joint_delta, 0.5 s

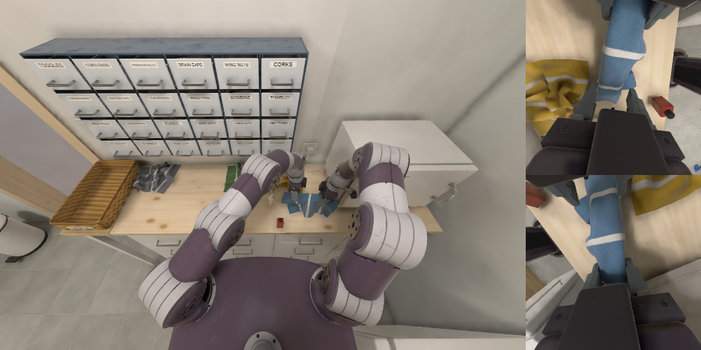R joints 19 26 48 76 19 32 -107, 449 -280 94, 4 17 -98, 95 -30 -1, 43. L joints -37 72 -7 65 11 48 -78, 483 -165 94, -5 -14 -99, -96 29 1, 53. Torso joints 808. Base. Head 0 52. Camera 20 -2 828, 62 0 -78, 0 -100 0

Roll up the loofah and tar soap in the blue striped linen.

R514506556510548433432497 L484492538556526415485516 B500500500 E501500
